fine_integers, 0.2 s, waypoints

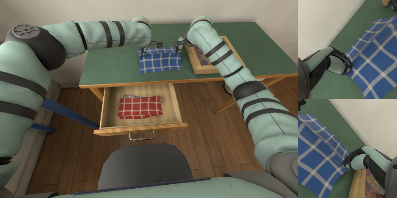R 665 -224 854, 0 0 -100, 100 0 0, 0, tips 12 39 104, 17 50 105, 4 48 105. L 664 -29 854, -1 0 -100, -100 0 1, 0, tips 14 -37 102, 17 -49 104, 3 -45 105. Base. Head -5 50. Camera 188 -8 1255, 44 -6 -89, -9 -100 2
66477,-22411,85424,22223,22165,-10,0,1211,3916,10443,1717,5046,10540,366,4793,10484,66408,-2855,85377,22140,-22226,-108,0,1406,-3655,10227,1696,-4934,10443,347,-4523,10481,0,0,0,-877,8716

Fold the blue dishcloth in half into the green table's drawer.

66318,-22311,88341,22299,22277,-117,0,1467,5665,9689,1708,3831,10078,329,4280,10222,66339,-2829,88256,22154,-22259,-62,0,1404,-4687,9805,1680,-4060,10125,365,-4013,10292,3,2,0,-883,8711
